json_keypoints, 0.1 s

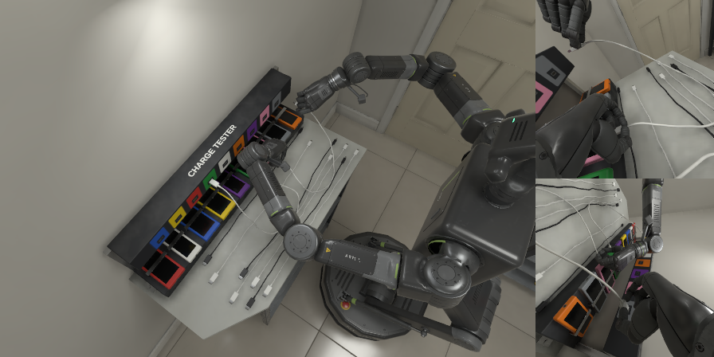R 600 -128 199, 71 0 -71, 0 100 0, 4, tips 18 34 106, 18 61 108, 7 45 63, -10 43 56, -22 42 51. L 577 20 53, -12 -13 -98, -11 99 -12, 0, tips 18 -40 107, 19 -53 109, 6 -46 63, -10 -43 56, -22 -42 51. Base. Camera 268 551 1049, 27 -39 -88, -83 -56 -1
{"right": {"points": [515.2, -128.4, 284.2, 600.1, -140.4, 199.4, 600.1, -116.4, 199.3], "thumb": [17.7, 33.7, 106.3], "index": [18.5, 60.6, 107.8], "middle": [6.6, 44.8, 62.9], "ring": [-9.7, 42.7, 56.1], "little": [-21.9, 42.0, 51.0]}, "left": {"points": [590.8, 35.9, 170.7, 575.6, 29.9, 51.4, 577.8, 10.2, 53.8], "thumb": [17.8, -39.7, 106.6], "index": [19.0, -53.0, 108.9], "middle": [6.4, -45.5, 62.5], "ring": [-9.7, -42.6, 55.6], "little": [-22.4, -41.8, 50.5]}, "base": [0.0, 0.0, 0.000]}

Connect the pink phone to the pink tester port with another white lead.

{"right": {"points": [516.3, -128.5, 283.5, 601.0, -138.5, 198.5, 601.0, -118.5, 198.5], "thumb": [18.6, 39.1, 104.3], "index": [19.2, 55.8, 105.8], "middle": [6.5, 44.4, 62.8], "ring": [-9.8, 42.8, 55.8], "little": [-21.5, 42.0, 51.0]}, "left": {"points": [597.7, 46.2, 172.2, 583.7, 32.0, 53.4, 586.2, 12.5, 57.1], "thumb": [21.3, -63.4, 88.4], "index": [24.6, -31.2, 89.8], "middle": [6.4, -45.6, 62.4], "ring": [-9.8, -42.7, 55.5], "little": [-22.1, -41.9, 50.4]}, "base": [0.1, 0.0, 0.000]}
